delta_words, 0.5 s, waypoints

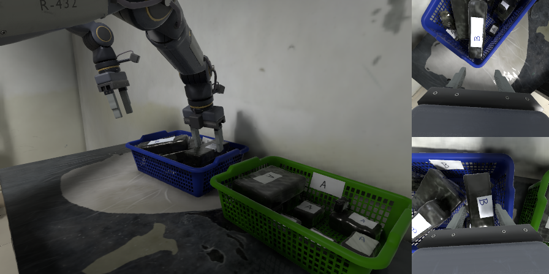R 11 219 681, 17 96 22, 82 -1 -57, 68. L -256 134 744, 26 97 -3, -11 0 -99, 67. Camera 337, 0 28 96, 100 -1 0

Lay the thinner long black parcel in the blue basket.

R left 4 up 76 near 39 tipaway 0 L right 0
